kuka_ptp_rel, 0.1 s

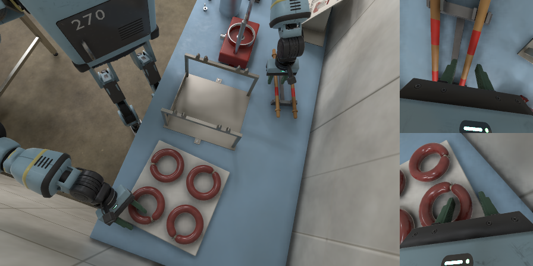R joints 58 43 -68 84 -144 36 35, 603 -251 32, 67 22 -71, 30 -95 -1, 56. L joints 89 67 -108 88 77 -58 -9, 438 499 32, 8 11 -99, -58 -81 -13, 44. Torso joints 499. Base. Camera 675 -81 851, -25 21 -95, 54 84 4

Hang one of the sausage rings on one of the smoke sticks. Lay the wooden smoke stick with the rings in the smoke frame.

R: PTP_REL {A1 0.01, A2 -0.03, A3 -0.01, A4 -0.05, A5 0.01, A6 -0.05, A7 -0.03}
R: GRIP(22.0)
L: PTP_REL {A1 -0.03, A2 -0.07, A3 0.00, A4 -0.10, A5 0.07, A6 0.00, A7 -0.08}
L: GRIP(3.6)
